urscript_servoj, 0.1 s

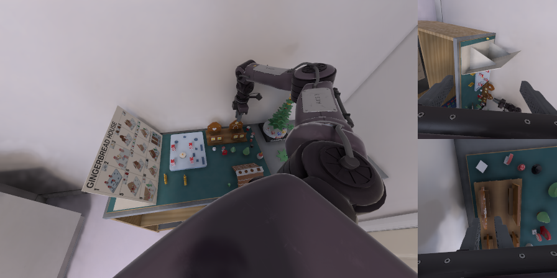R joints 90 65 -110 59 -72 10 26, 486 -557 138, 0 0 -100, -87 50 0, 23. L joints 105 146 -86 122 -72 48 138, 262 438 365, 66 -56 -50, 45 -23 86, 110. Torso joints 860. Base. Head -38 52. Camera 112 -47 715, 48 -38 -79, -61 -79 0
servoj([1.5653, 1.1267, -1.9208, 1.0234, -1.2600, 0.1785, 0.4505]) # right
rq_move(202) # right
servoj([1.8345, 2.5447, -1.5092, 2.1329, -1.2563, 0.8297, 2.4027]) # left
rq_move(0) # left
set_torso([0.860])
set_base([0.000, 0.000, 0.0000])
set_head([-0.6617, 0.9075])

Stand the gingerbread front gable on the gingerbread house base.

servoj([1.5514, 1.1179, -1.9216, 1.0075, -1.2481, 0.1848, 0.4470]) # right
set_base([0.000, 0.000, -0.0006])
